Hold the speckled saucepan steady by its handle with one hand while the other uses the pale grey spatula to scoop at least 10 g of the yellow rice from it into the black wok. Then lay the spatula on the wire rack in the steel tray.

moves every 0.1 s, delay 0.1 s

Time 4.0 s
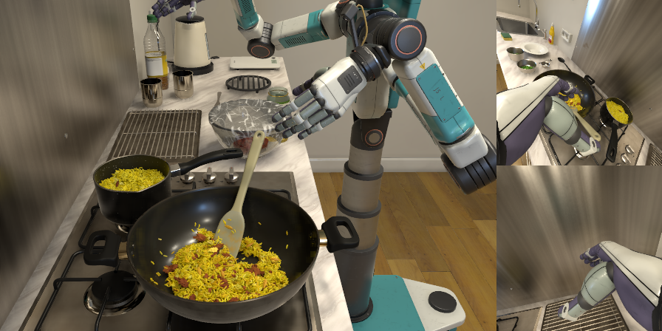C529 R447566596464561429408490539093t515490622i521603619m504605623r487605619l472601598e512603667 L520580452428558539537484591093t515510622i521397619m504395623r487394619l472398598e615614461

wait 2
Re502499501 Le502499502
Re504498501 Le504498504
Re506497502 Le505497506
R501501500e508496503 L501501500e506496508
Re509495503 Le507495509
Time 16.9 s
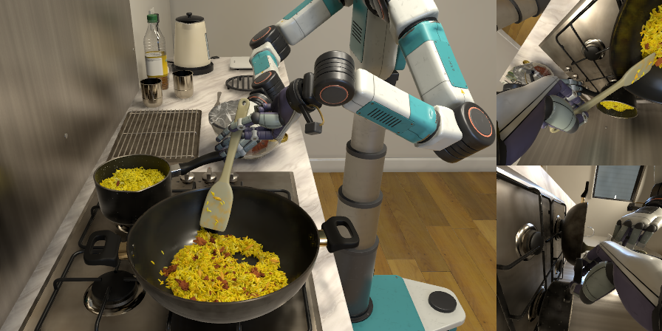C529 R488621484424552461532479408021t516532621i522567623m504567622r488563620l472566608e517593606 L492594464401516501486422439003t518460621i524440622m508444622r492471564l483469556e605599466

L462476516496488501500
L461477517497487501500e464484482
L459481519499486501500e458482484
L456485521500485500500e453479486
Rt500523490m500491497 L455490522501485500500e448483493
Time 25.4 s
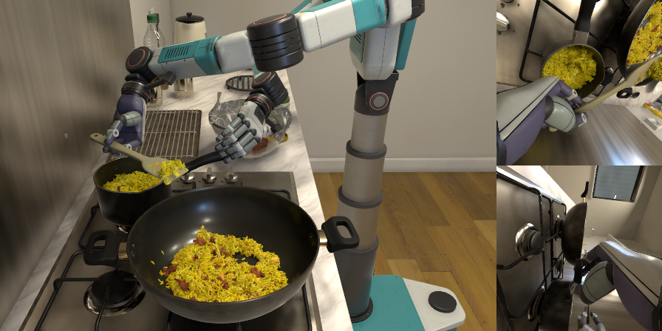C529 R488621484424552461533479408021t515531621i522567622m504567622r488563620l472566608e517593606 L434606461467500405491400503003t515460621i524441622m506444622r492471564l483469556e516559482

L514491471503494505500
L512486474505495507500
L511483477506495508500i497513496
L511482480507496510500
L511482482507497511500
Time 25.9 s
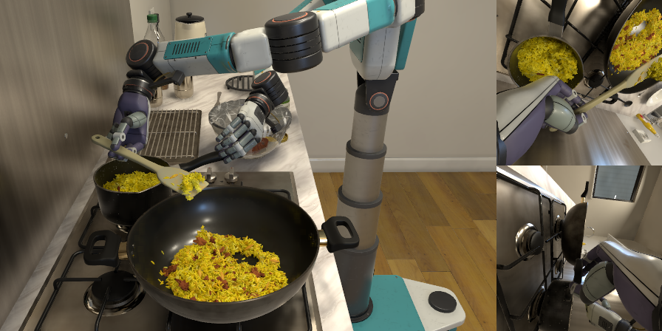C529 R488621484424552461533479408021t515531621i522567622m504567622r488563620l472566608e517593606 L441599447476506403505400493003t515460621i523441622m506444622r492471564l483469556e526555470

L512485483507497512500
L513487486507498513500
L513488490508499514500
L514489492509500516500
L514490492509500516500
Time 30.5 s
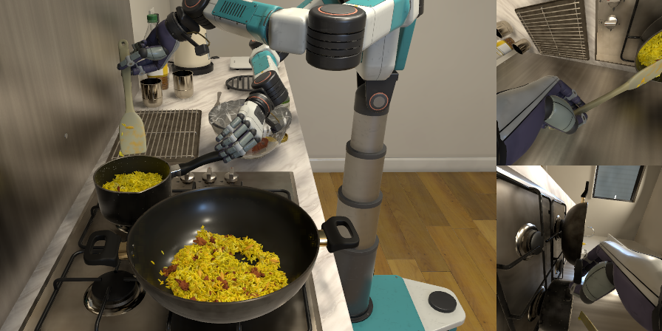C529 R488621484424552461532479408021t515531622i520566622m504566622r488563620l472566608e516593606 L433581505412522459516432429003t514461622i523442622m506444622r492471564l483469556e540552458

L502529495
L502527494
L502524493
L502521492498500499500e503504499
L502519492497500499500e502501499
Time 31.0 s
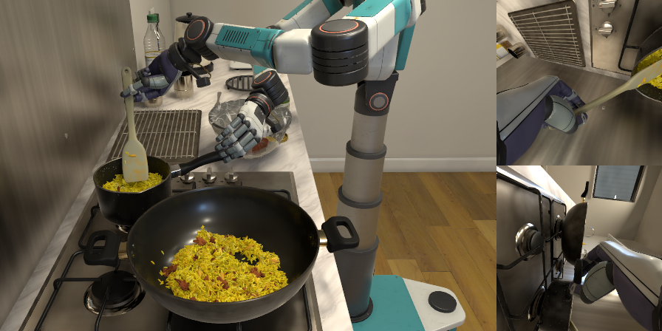C529 R488621484424552461532479408021t515531622i520566622m504566622r488563620l472566608e517593606 L434596501411522459516433427003t514461622i523442622m506444622r492471564l483469556e543558457

L502517493496500499500
L502516494495500499500
Rt500524491i500486497 L501515495493500499500
L501515495491500498500
L501515496490500498500
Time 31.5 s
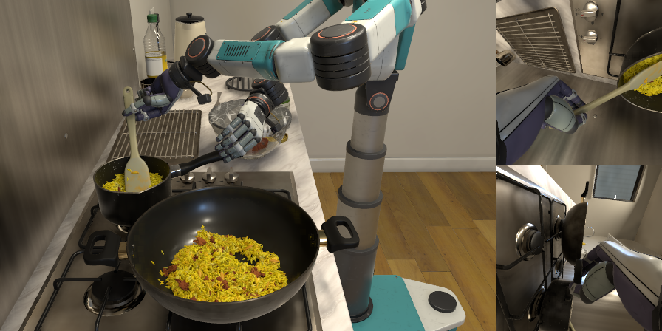C529 R488621484424552461532479408021t515531622i521566623m504566622r488563620l472566608e517593606 L435605498412520457515426435003t514461622i523443622m506444623r492471564l483469556e542560458

L501514496489500498500
L502514495489500498500
L502513494489500498500
L501511496489499498500
L500507500489499498500
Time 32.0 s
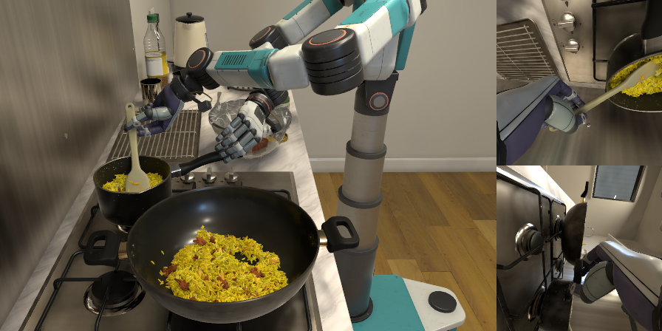C529 R488621484424552461532479408021t515531622i521566623m504567623r488563620l472566608e517593606 L435612495412514454512414451003t515461622i523442622m506444622r492471564l483469556e539563460

L500505504488500498500
L500503506488500498500e487499510
L499503508489500497500
L498501508489500497500
L499500509489501498500
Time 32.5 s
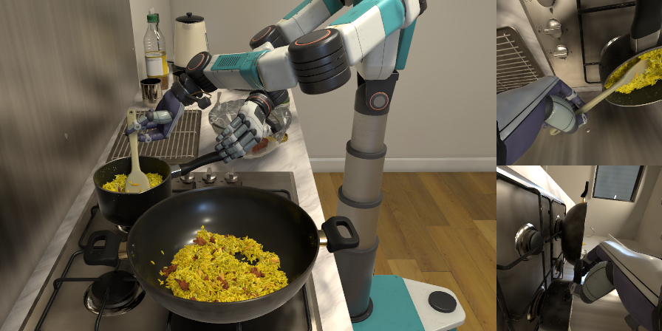C529 R488621484424552461532479408021t515531622i521566623m504567623r488563620l472566608e517593606 L435615497413508451508405470003t516462622i523442622m506445622r492471564l483469556e533563465

L499499508489501498500
L499497507489500498500t499478490i498514495m500507497
L499496506488500498500
L500496505488500498500
L500496504488500498500
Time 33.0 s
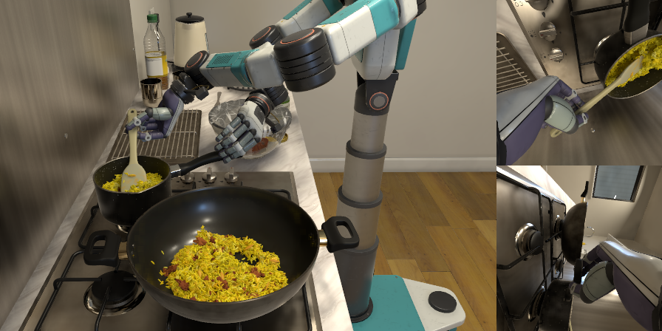C529 R488621484424552461532479408021t515531622i521566623m504567623r488563620l472566608e517593606 L434614501413501450504400491003t516461622i523441622m506445622r492471564l483469556e527564471

L499495503489500498500
L500496503492500499500
L500497503494499499500
hold
L500499501499500500500
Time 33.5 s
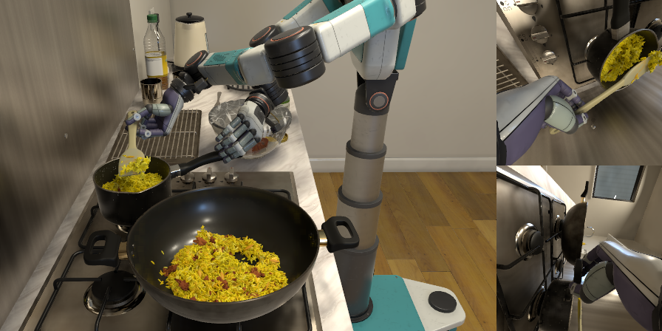C529 R488621484424552461532479408021t515531622i521566623m504567623r488563620l472566608e517593606 L434612503413496450501400507003t516461622i523442622m507445622r492471564l483469556e523564474

hold
L501500499
hold
hold
hold
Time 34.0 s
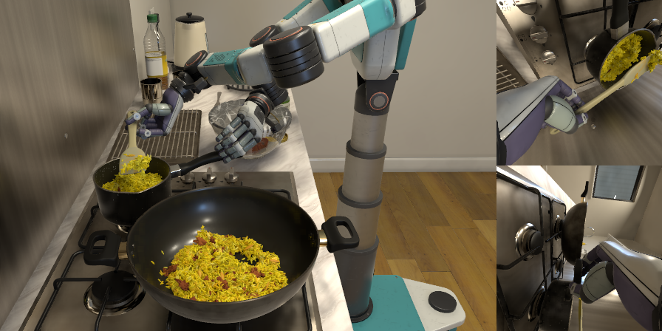C529 R488621484424552461532479408021t515531622i521566623m504567623r488563620l472566608e517593606 L434612502413496450501400507003t516461622i523442622m507445622r492471564l483469556e524564474

hold
hold
hold
hold
hold
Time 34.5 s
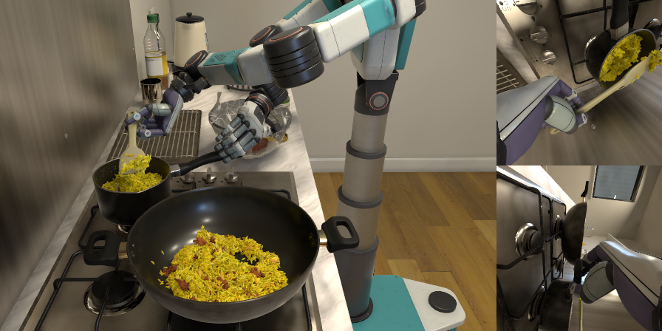C529 R488621484424552461532479408021t515531622i521566623m504567623r488563620l472566608e517593606 L434612502413496450501400507003t516461622i523442622m507445622r492471564l483469556e524564474

hold
L501498498
L502496495499498500500
L504493491497497499500
L505490487496495499500
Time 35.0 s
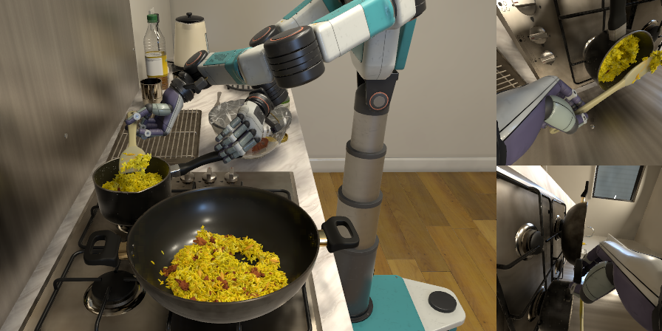C529 R488621484424552461532479408021t515531622i521566623m504567623r488563620l472566608e517593606 L434611501414496449501400508003t515461622i523442622m507445622r492471564l483469556e524563473

L506488482495494499500e501492496
L507488479495493499500e502491495
L508490476497492500500t498479490
L509493472498490500500
L510495468499489500500
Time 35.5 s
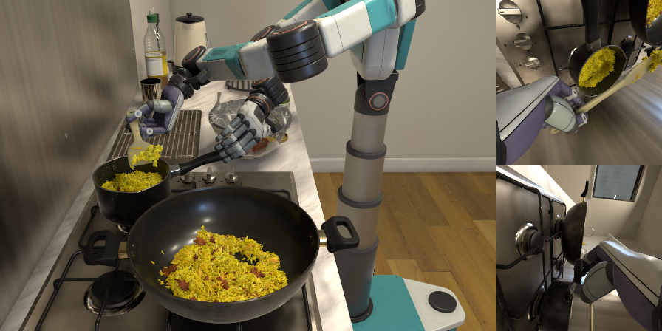C529 R488621484424552461532479408021t515531622i521566623m504567623r488563620l472566608e517593606 L438606489421493439498401514003t515461622i523442622m507445622r492471564l483469556e526560470

Rt501523490i499486496 L511497466500488501500
L511498465501488502500
L511499465501488501500
L511498466502488501500
L510497468502489502500e509495491
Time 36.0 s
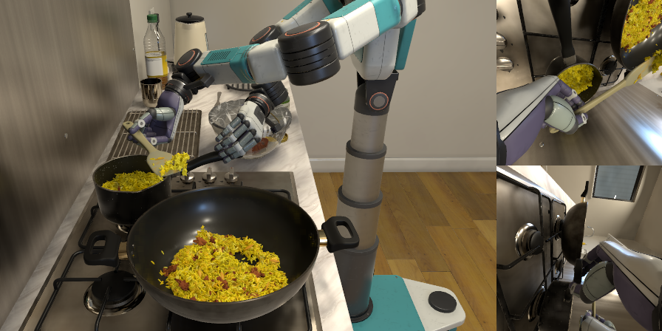C529 R488621484424552461532479408021t515531622i521566623m504567623r488563620l472566608e517593606 L444605470437493423496401513003t515461622i523442622m507445623r492471564l483469556e532560465

L509495471503490504500
L508493474505491505500
L507492478507492506500
L507490480508493507500
L507489483509495509500
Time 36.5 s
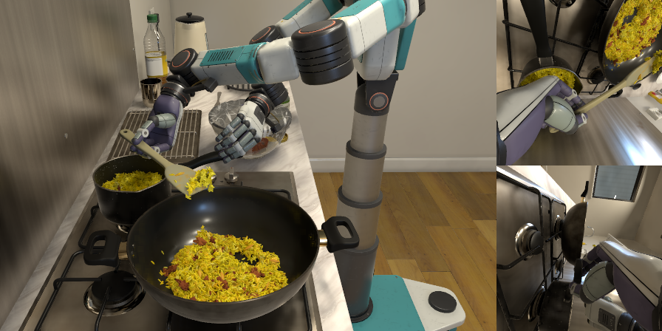C529 R488621484424552461532479408021t515531622i521566623m504567623r488563620l472566608e517593606 L449602455452496413504400503003t515461622i523442622m507445623r492471564l483469556e538557460

L508488485510497510500
L510488487511498511500
L511487488512499512500
L511487489512500513500
L511487490513500513500
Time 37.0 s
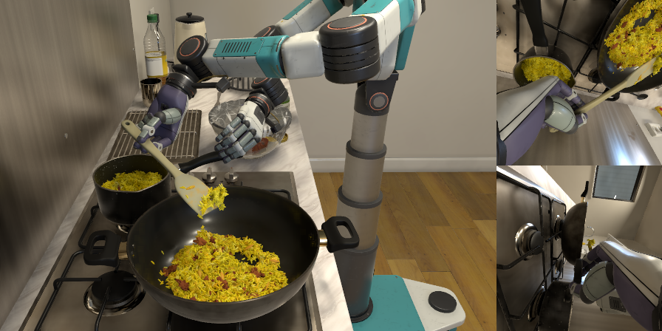C529 R488621484424552461532479408021t515531622i521566623m504567623r488563620l472566608e517593606 L454596448456505410525405483003t515461622i523442622m507444623r492471564l483469556e551554452

L512487489513500513500
L513486488513500513500
L514487486513500513500
L516487484512500513500t500479491
L518487483512500513500
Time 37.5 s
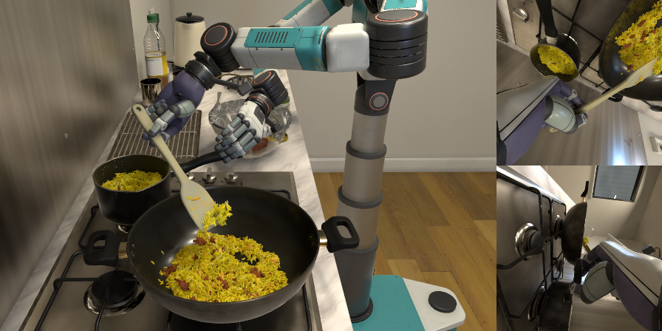C529 R488621484424552461532479408021t515531622i521566623m504567623r488563620l472566608e517593606 L461589441453515413547421461003t515461622i523442622m507444623r492471564l483469556e569549446

L518488483513500513500
L517489484512500512500
L514490487510500510500
L510493490507500507500
L506495494504500504500
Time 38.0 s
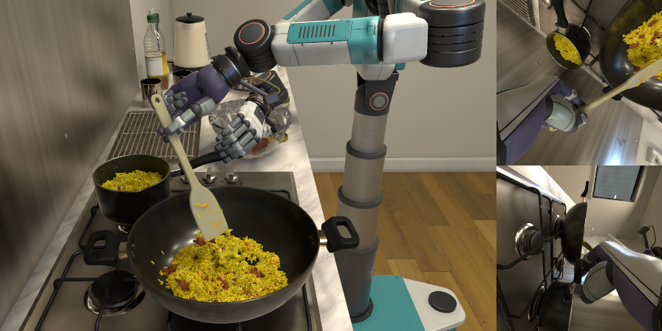C529 R488621484424552462532479408021t515531622i521566623m504567623r488563620l472566608e517593606 L470584433449522417562443447003t514461622i523443622m507444623r492471564l483469556e586544444

L503498497502500502500
hold
hold
hold
hold
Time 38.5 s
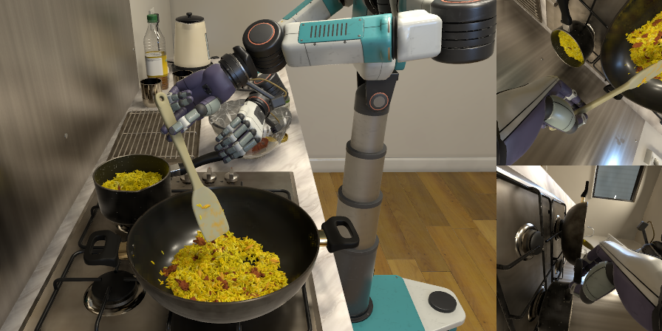C529 R488621484424552462532479408021t515531622i521566623m504567623r488563620l472566608e517593606 L471583432449523417564446445003t514461622i523443622m507444623r492471564l483469556e588543444

hold
hold
Rt500516494i499490498m500494498 L500497506498501498500t501479490m499509495
Rt500505499i500497500m500498500 L499495513496503497500
Rt500499500i500501500m500501500 L496492524493505494500
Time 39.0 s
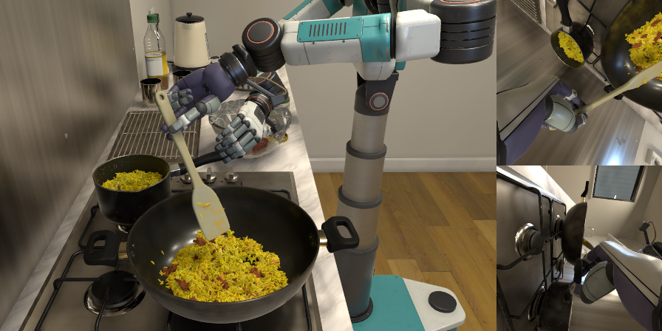C529 R488621484424552462532479408022t515531622i521567623m504567623r488563620l472566608e517593606 L470582434448522418561443445003t514461622i523443622m507444622r492471564l483469556e587544444

Rr500501500l500501500 L494491533490507491500
Rm501501500r500502500l500502500 L492492543488510490500
Rt500500499i500501500m500501500r500502500 L492496550488513489500
R502498501t500497500i500503500m500504500r500504500l500504500 L491502554489515489500
R504496503t500491500i500508500m500508500r500509500l501505500 L491509555490516490500
